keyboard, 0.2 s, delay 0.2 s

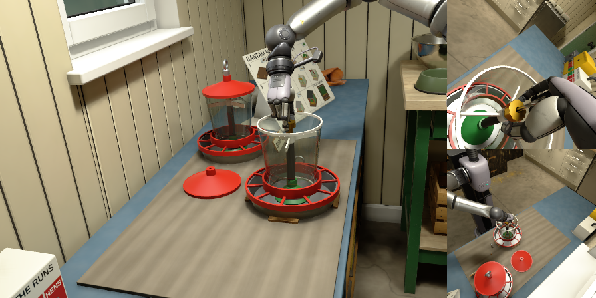R 120 357 972, 15 99 3, -37 8 -93, 23, tips 13 15 104, 12 64 105, 6 37 55, -8 35 49. Base. Camera 569, -4 39 92, 100 10 0

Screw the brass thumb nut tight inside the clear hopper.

> q23 index 0 1 0 middle 0 0 1
